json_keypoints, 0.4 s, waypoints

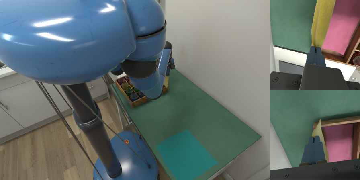R 482 116 198, 14 0 -99, -99 0 -14, 2. L 485 310 198, 14 -1 -99, -99 0 -14, 2. Base. Camera -97 -540 920, 30 63 -71, 87 -49 -7
{"right": {"points": [465.1, 116.5, 316.3, 493.1, 115.9, 199.1, 471.6, 116.0, 196.0]}, "left": {"points": [467.7, 310.7, 316.5, 473.8, 310.1, 196.1, 495.7, 310.1, 199.3]}, "base": [0.0, 0.0, 0.000]}

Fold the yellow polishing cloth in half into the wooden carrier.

{"right": {"points": [461.6, 158.9, 316.1, 490.2, 158.6, 199.0, 467.6, 158.7, 195.7]}, "left": {"points": [463.5, 352.7, 316.2, 468.4, 353.1, 195.7, 492.8, 353.0, 199.2]}, "base": [-0.1, 0.0, 0.000]}
